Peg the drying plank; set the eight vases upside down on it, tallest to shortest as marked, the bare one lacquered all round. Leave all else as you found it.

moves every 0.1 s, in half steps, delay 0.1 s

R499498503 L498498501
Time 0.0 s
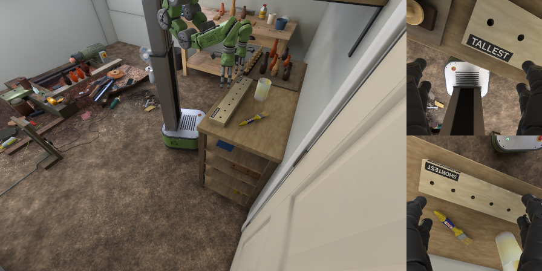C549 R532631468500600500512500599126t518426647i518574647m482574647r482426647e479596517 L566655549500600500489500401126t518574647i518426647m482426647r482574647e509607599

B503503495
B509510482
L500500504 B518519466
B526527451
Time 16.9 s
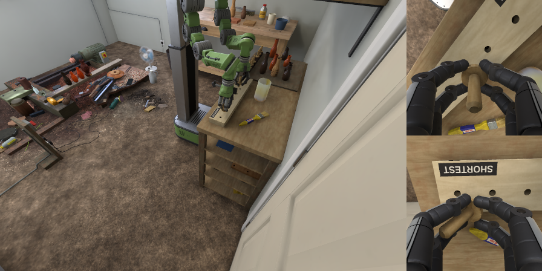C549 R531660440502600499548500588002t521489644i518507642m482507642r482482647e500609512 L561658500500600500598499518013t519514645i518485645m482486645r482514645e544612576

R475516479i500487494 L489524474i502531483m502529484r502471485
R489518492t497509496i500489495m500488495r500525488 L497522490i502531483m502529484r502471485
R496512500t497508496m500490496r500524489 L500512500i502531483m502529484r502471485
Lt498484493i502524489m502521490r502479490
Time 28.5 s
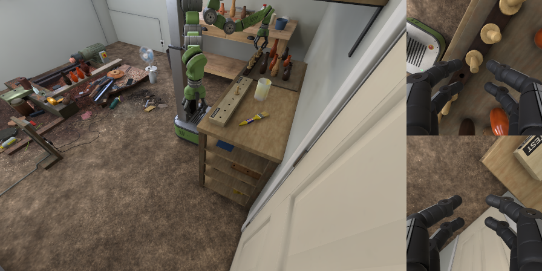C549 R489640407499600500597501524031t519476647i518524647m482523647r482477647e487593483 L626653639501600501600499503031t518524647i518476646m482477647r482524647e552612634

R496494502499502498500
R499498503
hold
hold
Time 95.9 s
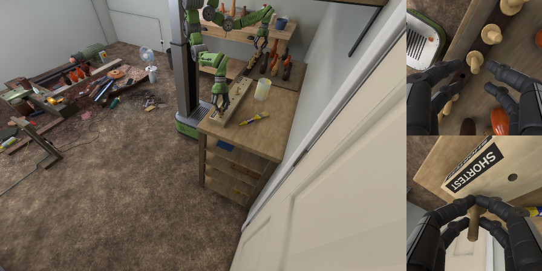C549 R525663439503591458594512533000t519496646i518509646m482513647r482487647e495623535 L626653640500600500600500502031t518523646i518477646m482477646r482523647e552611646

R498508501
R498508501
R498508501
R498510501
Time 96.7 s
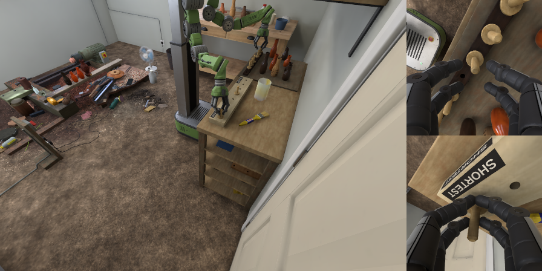C549 R525667439503591458594512533000t519496646i518509646m482513647r482487647e495624536 L626653640500600500600500502031t518523646i518477646m482477646r482523647e552611646

hold
R498500501t500502499
R498502501t500497499i500501499m500496498r500503498
Rt500489500i500508500m500503499r500497499
Rt500484501i500512501m500507500r500493500
Ri500511501m500508500r500493500
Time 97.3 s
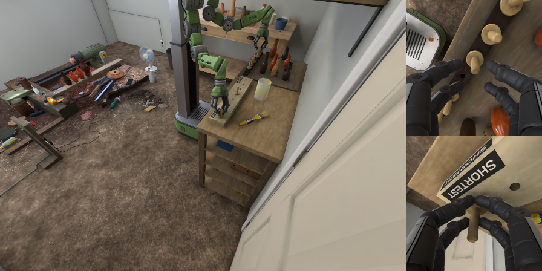C549 R525667439503591458594512533002t519492646i518510645m482513646r482486647e494624536 L626653640500600500600500502031t518523646i518477646m482477646r482523647e552611646

R498496501
R498482501m500502500
R498466501
R498446501
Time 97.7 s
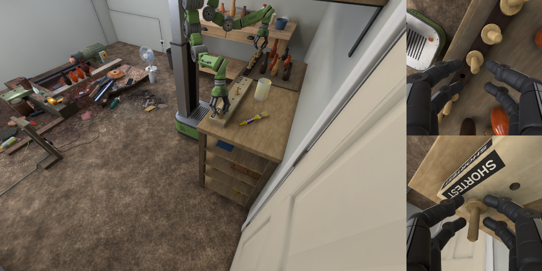C549 R525666439503591458594512533026t519479647i518521646m482521647r482480647e494624536 L626653640500600500600500502031t518523646i518477646m482477646r482523647e552611646

R499436503t500498500i500502500m500503500r500497500
R503442510501496502500
R510458522505492502500i500502500
R518476540508486502500 L500500500
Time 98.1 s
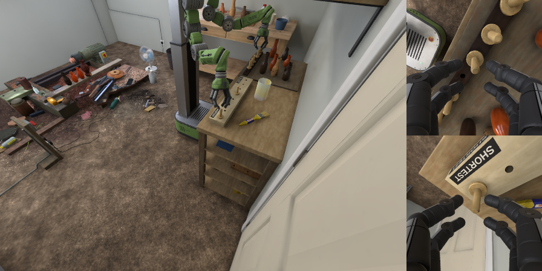C549 R525654440504591458593512534029t519478647i518522646m482522647r482477647e495621534 L626653640500600500600500502031t518523646i518477646m482477646r482523647e552611646

R526490559510482506500
R534500577511480508500
R539506590513480507500
R543506597514480504500
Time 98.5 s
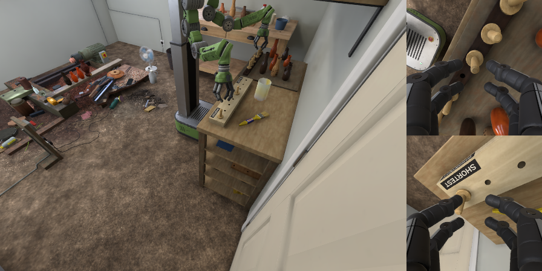C549 R531652452505594465588513547030t519477647i518523646m482523647r482476647e496620539 L626653639500600500600500502031t518523646i518477646m482477646r482523647e552611646

R545504596514480504500
R545502596513480507500
R545500596513480507500
R547496595514480504500
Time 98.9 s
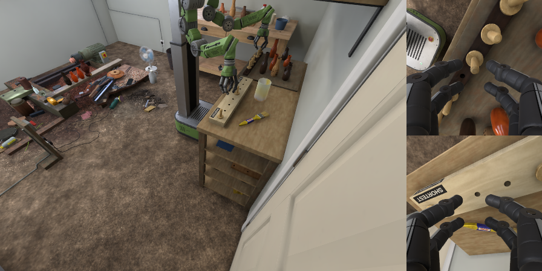C549 R541653473505597475579511560030t519477647i518523646m482523647r482476647e495620547 L626653640500600500600500502031t518523646i518477646m482477646r482523647e552611646

R547496595514480504500
R545498596512482505500
R545500596511482503500e501486518
R547500595511482503500e503484514 Le500500500
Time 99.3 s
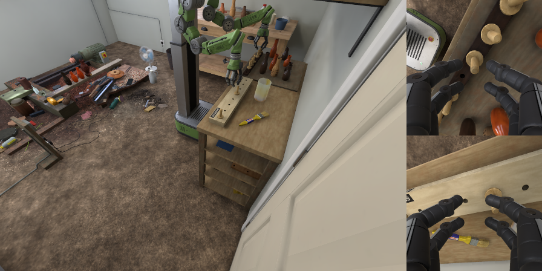C549 R551652495505599484569509572030t519477647i518523646m482523647r482476647e494618553 L626653640500600500600500502031t518523646i518477646m482477646r482523647e552611646

R547502595512484505500
R547504595512484505500
R547502595511484503500
R547500595511484503500
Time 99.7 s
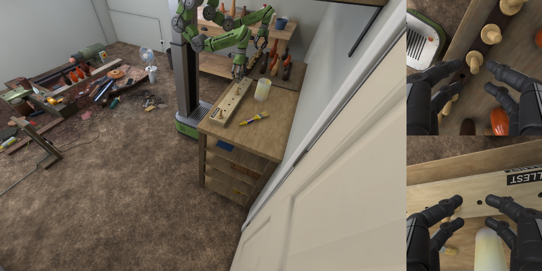C549 R561653516502600492559505581030t519477647i518523646m482523647r482476647e496615555 L626653640500600500600500502031t518523646i518477646m482477646r482523647e552611646

R547498595510484501500 L499498498
R547498595508488502500
R547498595507492501500
R547498595504496500500
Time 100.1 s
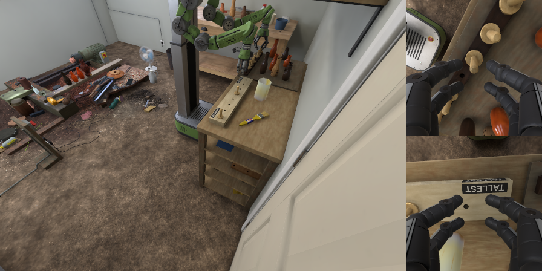C549 R572653537500600498550502587030t519477647i518523646m482523647r482476647e501614557 L626653639500600500600500502031t518523646i518477646m482477646r482523647e552611646

R547498595
R547496595
R547496595
R547498595
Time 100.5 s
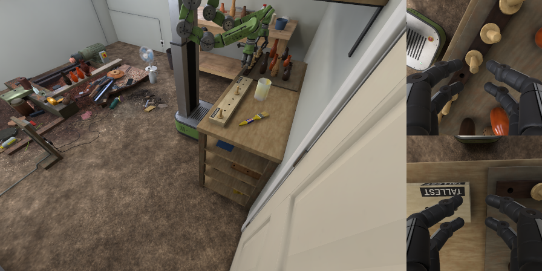C549 R582652558500600499548501588030t519477647i518523646m482523647r482476647e509614561 L626653639500600500600500502031t518523646i518477646m482477646r482523647e552611646

R547498595
R544498586
R539500574
R529502555
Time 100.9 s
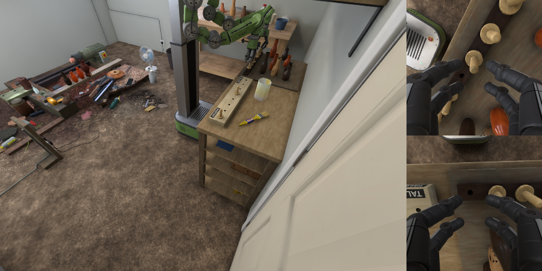C549 R593652578500600499548501588030t519477647i518523646m482523647r482476647e520614567 L626653639500600500600500502031t518523646i518477646m482477646r482523647e552611646

R518500536
R509500516 L497498499502500499500
hold
hold
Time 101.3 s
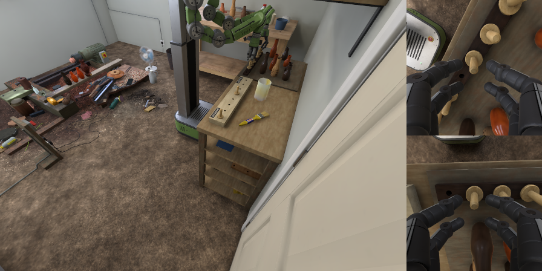C549 R598653587500600499548501588030t519477647i518523646m482523647r482476647e526613571 L627653640500600500600500502031t518523646i518477646m482477646r482523647e552611646

hold
hold
hold
L496498497
hold
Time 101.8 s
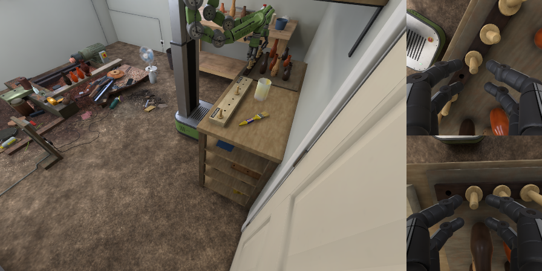C549 R598653587500600500548500588030t519477647i518523646m482523647r482476647e526613571 L627653640500600500600500502031t518523646i518477646m482477646r482523647e552611646

R496498497
hold
hold
hold
R499514498 L497514499
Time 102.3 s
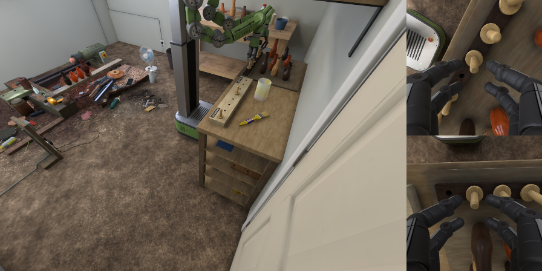C549 R598653587500600500548500588030t519477647i518523646m482523647r482476647e526613571 L626653639500600500600500502031t518523646i518477646m482477646r482523647e552611646

R499530498500498500500 L499530498498500501500
R499548498 L499546498
R497558499 L497556499
R496554500 L497554499
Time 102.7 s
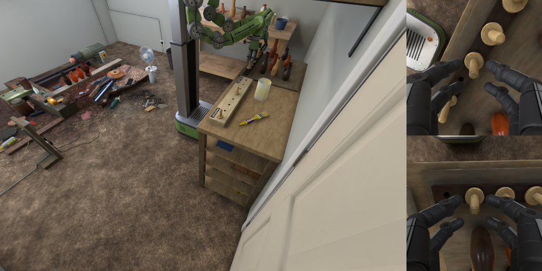C549 R598659586500600500548500588030t519477647i518523646m482523647r482476647e525617571 L626659639499600500600501502031t518523646i518477646m482477646r482523647e552614646

R497544502502500499500t500504500i500498500m500497500r500503500 L497544499t500498500i500502500m500502500r500497500
R497534499t500506500i500495500m500495500r500505500 L497532499t500496500i500504500m500504500r500495500
R497524499t500506500r500505500 L496524500t500496500m500504500
R496512500t500505500i500495500m500495500r500505500 L497512499t500496500i500504500m500504500r500495500
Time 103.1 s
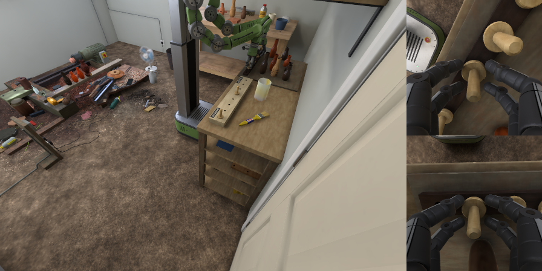C549 R598670587500600500548500588025t519480647i518522646m482521647r482479647e524621570 L626670639500600500600500502027t518521646i518478646m482479646r482521647e551619646

Ri500495500m500495500r500505500 Lt500496500i500504500m500504500r500495500
R497500499t500505498i500495498m500494498r500506498 L497498499t500496500i500504500m500504500
Rt500514493i500482492m500482492r500518492 Lt500496499i500506498m500507498r500493498
Rt500522489i500472486m500471485r500529485 Lt500487494i500520492m500520491r500480491
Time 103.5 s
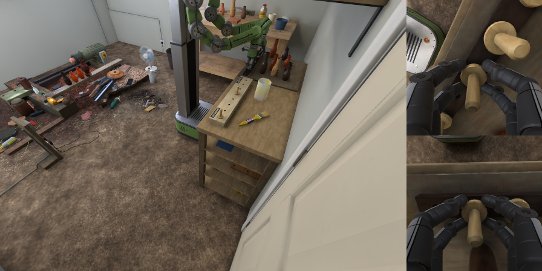C549 R598671587500600500548500588018t519484647i518518647m482518647r482483647e523622570 L626671639500600500600500502020t518518647i518481647m482482647r482517647e550620646

Ri500472486 Lt500479489i500531484m500531483r500469483
Rt499522489i500469484m500469484r500530484 Lt500477488i500533482m500531482r500468481
Rm500469483r500531483 Lm500529485r500470483
Rt498518490i500471485m500470484r500530484 Lt499480490i500531483m500527486
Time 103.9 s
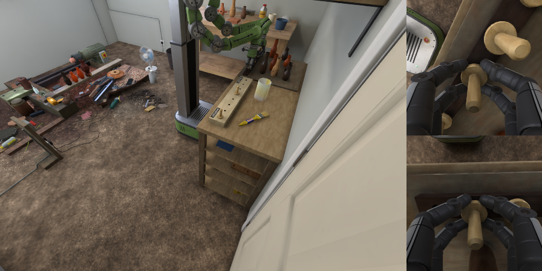C549 R598671587500600500548500588009t520489645i518515645m482516645r482485645e523622570 L626671639500600500600500502015t520515645i518484645m482487644r482513645e550620646

Rt498517491i500473486m500472485r500528485 Lt498480490
R497496499t498515492i500476488m500474487r500526487 L497496499
R499482498t498514493m500475488 L497484499
R499468498r500525488 L497468499
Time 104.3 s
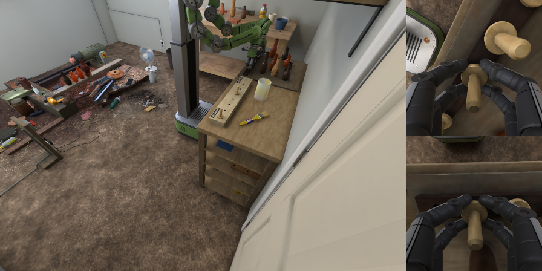C549 R598671587500600500548500588008t521490644i518514645m482516645r482485645e523622570 L626671639500600499600500502014t520514645i518484645m482487644r482513645e550620646

R496454497i500477489 L497454499
R494448494 L495450496
R490452478 L494452481
R480460461 L488458463500498500500
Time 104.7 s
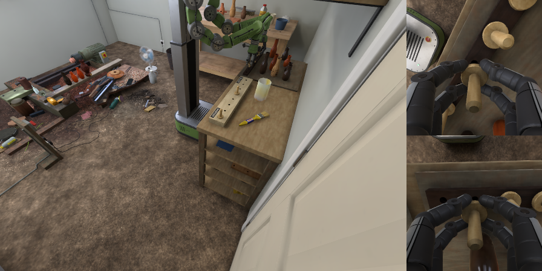C549 R597662586500600500548499588008t521490645i518514645m482516645r482485645e524619570 L626663639500600500600500502014t520514645i518484645m482487644r482513645e551616646

R469468437 L480464440
R461474419 L474468421500498500500
R455478408 L470474409501496502500
R453482405e479496482 L468480406e498486480
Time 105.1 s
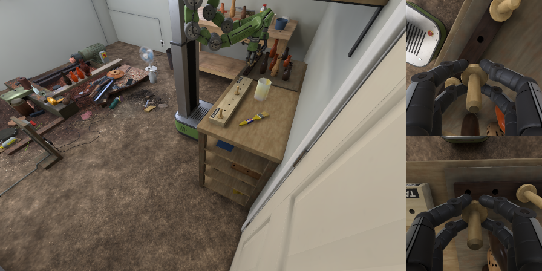C549 R592655573501600501548499588008t521490645i518514645m482516645r482485645e519617565 L623655627500600500600500504014t520514645i518484645m482487644r482513645e550613644

R453486405e487506485 L463482406498496501500e496484481
R453490405 L460486408
R452492403497502499500 L454490411497496499500i501531483m501526486r501471484
R452490403 L448490412i501531483m501526487r501471484
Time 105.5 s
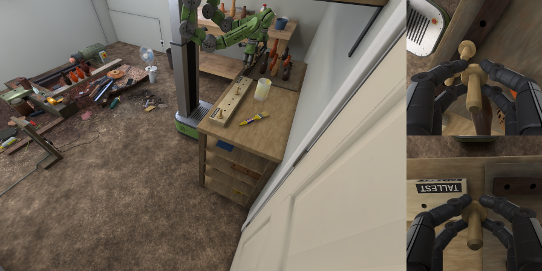C549 R582652553501600501548499588008t521490645i518514645m482516645r482485645e510617559 L615651606500600500600500506014t520514645i518484645m482487644r482513645e549611639

R453492405 L447492413498498501500i501531483m501526487r501471484
R452494406 L447494415498496501500i501531483m501526487r501471484
R451496404 L448496412i501531483m502527486r501471484
R452496406 L451498413498496501500i502531483m502527487r502471485
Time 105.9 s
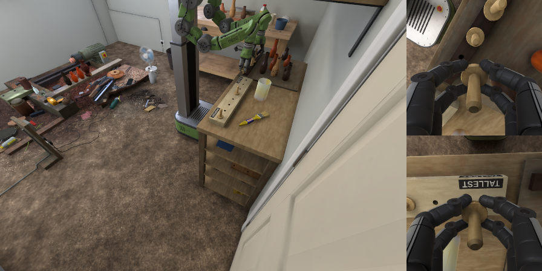C549 R572650531501600500548499588008t521490645i518514645m482516645r482485645e504616555 L604650586500600500600500509014t520514645i518484645m482487644r482513645e548611634

R452496406 L453500412i502531483m502526487r502471485
R452498406 L453502412498496501500i502531483m502526487r502471485
R451500408 L454504411i502531483m502526486r502471484
R451502408t498513493i500478489m500476488r500524488 L454504411498498501500i502531483m502527486r502471484
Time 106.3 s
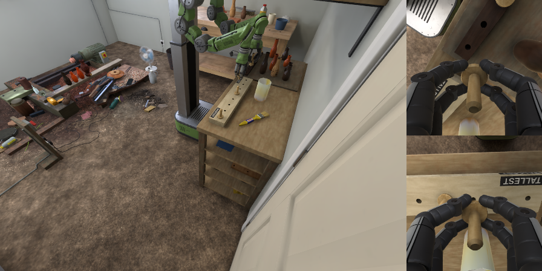C549 R562649510501600500548499588008t521490645i518514645m482516645r482485645e501614550 L594650567500600500599500512014t520514645i518484645m482487645r482513645e550612625

R452504406 L456506410497496499500i502531483m502526486r502471484
R455508404 L456508410497496499500i502531483m502526486r502471484
R459510406497500499500t498515493i500476489m500475488r500526488 L459508411i502531483m502526486r502471484
R459512406t498516492i500475488m500474487r500527487 L459510411498498501500i502531483m502526486r502471484
